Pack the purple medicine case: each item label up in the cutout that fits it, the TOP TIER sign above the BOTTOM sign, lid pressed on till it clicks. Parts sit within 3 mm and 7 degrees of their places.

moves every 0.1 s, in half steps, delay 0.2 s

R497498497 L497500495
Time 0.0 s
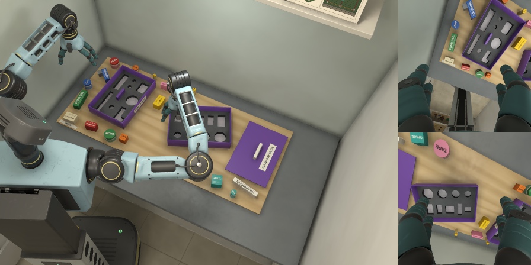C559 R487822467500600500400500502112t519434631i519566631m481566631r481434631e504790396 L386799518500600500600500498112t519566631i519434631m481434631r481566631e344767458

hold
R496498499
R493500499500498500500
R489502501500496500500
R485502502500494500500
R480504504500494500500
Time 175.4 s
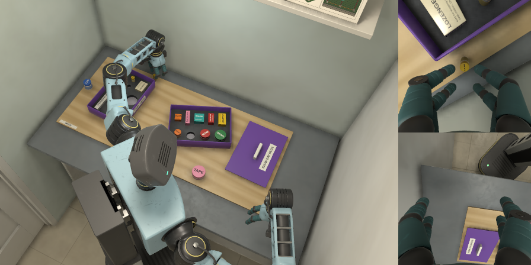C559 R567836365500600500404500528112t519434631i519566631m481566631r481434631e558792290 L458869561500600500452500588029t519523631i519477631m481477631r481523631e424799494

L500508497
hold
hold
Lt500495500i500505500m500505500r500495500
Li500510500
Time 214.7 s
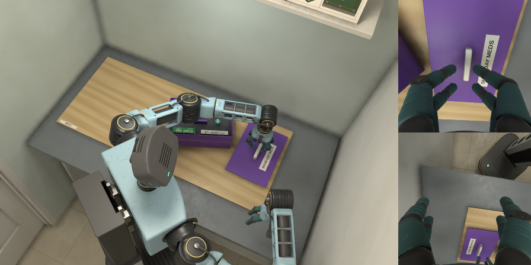C559 R567836365500600500404500528112t519434631i519566631m481566631r481434631e558792290 L572864458499600500591501459026t519521631i519479631m481479631r481521631e495806465

hold
L497502500
hold
hold
hold
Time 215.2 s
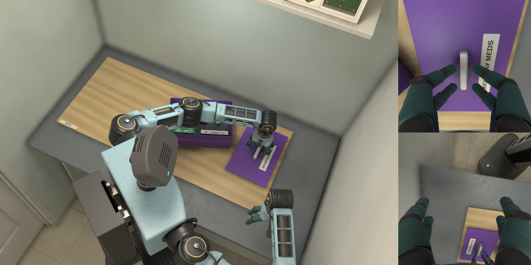C559 R567836365500600500404500528112t519434631i519566631m481566631r481434631e557792290 L573870458500600500589500455026t519521631i519479631m481479631r481521631e496808463

hold
L496500502
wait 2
L495510503
L495520503501500501500
L495530503
L496532502501502501500
L496530502
L494522500t500496500i500505500m500505500r500494500
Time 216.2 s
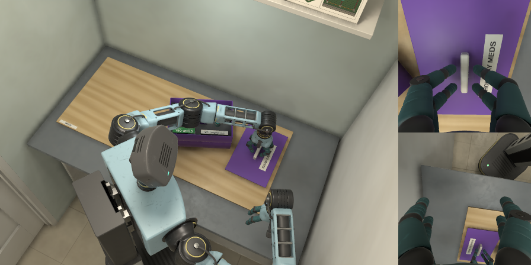C559 R567836365500600500404500528112t519434631i519566631m481566631r481434631e557792290 L573872459500600500589500455026t519521631i519479631m481479631r481521631e496809462

L494514500500500500500
Lt500496500i500505500m500505500
Lt500496500i500505500m500505500r500494500
Lt500496500i500505500m500505500r500494500
Lt500496500i500505500m500505500r500494500
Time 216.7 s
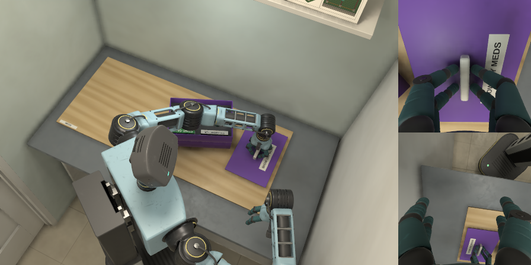C559 R567836365500600500404500528112t519434631i519566631m481566631r481434631e557792290 L573877459500600500589501455018t519517631i519483631m481483631r481517631e497810460

Lt500496501i500500499m500500499r500494500
Lt500498500i500499499m500499499r500493499
Lt500501500r500493499
Lr500493499
Lr500493499
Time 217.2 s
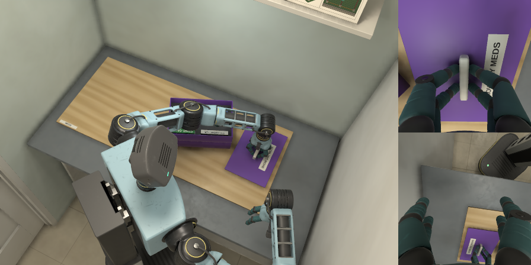C559 R567836365500600500404500528112t519434631i519566631m481566631r481434631e558792290 L573876459500600500589500455012t519513632i519484631m481484631r481513632e497810460

R496498502 Lt500499500r500497499
Lt500490496i500515494m500515494r500484492
Lt500481491i500528486m500528486r500471483
L496502502t500477486i500535478m500535478r500464474
Lt500479488i500534479m500534479r500465476
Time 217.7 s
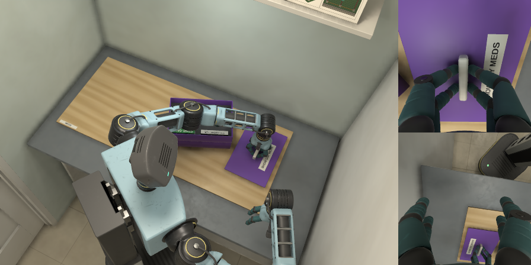C559 R567836365500600500404500528112t519434631i519566631m481566631r481434631e558792290 L573877459500600500589500455011t519512631i519484631m481484631r481511632e497810460

L496500502
L496492502
L496480502
L496456502
L497432500
L496406499
L494386500500498500500
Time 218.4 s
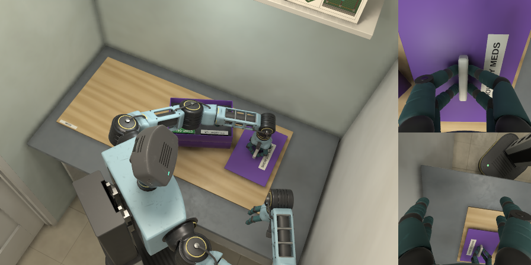C559 R567836365500600500404500528112t519434631i519566631m481566631r481434631e557792290 L573876459499600500589501455007t519510629i519486630m481486630r481509631e496809461

L486376504500490500500
L474372511500480500500
L454380521500464500500
L437390529499446501500
L417406539499428501500
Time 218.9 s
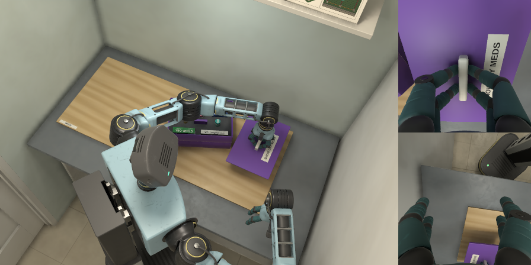C559 R567836365500600500404500528112t519434631i519566631m481566631r481434631e557792290 L571854459500600501591500458007t519510629i519486630m481486630r481509631e495802467

L403422545499416501500e426482574
L393442552499406501500e411476579
L384458555499400501500e404480575
L380474557499396501500e394490569
L379486555499394501500
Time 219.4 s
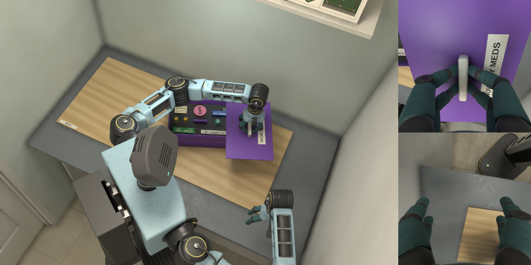C559 R567836365500600500404500528112t519434631i519566631m481566631r481434631e557792290 L557837466500600500600500503007t519510629i519486630m481486630r481509631e483797481

L379496555499392501500
L379506555499392501500
L379516555499392501500
L380524554499394501500
L384534552497398503500
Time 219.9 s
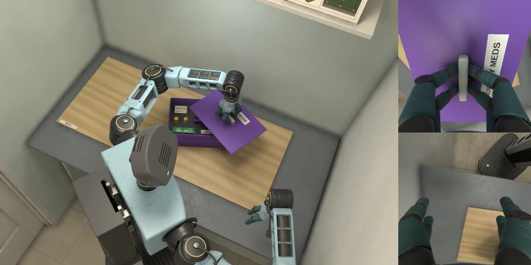C559 R567836365500600500404500528112t519434631i519566631m481566631r481434631e557792290 L534834477501600500575499566007t519510629i519486630m481486630r481509631e461797493

L394544547497406503500
L414550539500424503500
L438552528500444503500
L463546515
L481538507500484500500
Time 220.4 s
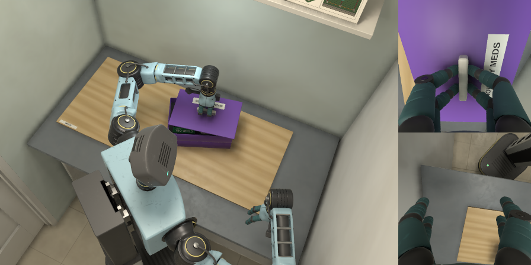C559 R567836365500600500404500528112t519434631i519566631m481566631r481434631e557792290 L513841487501600500519500598007t519510629i519486630m481486630r481509631e438797496

L493524502500494500500
hold
L497502497t500481489i500534478m500534478
hold
hold
